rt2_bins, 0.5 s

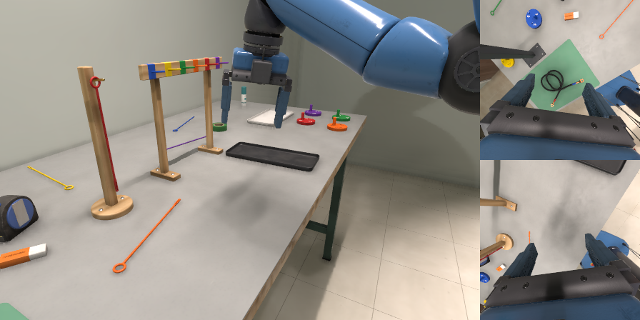R 316 -470 181, 11 -10 -99, -99 -5 -11, 94. L 608 -73 289, 19 -13 -97, -96 -21 -16, 94. Base. Camera 343 81 327, -1 -92 -39, -100 1 0

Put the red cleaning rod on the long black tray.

0 128 128 128 128 128 128 0 128 128 128 128 128 128 0 128 128 128
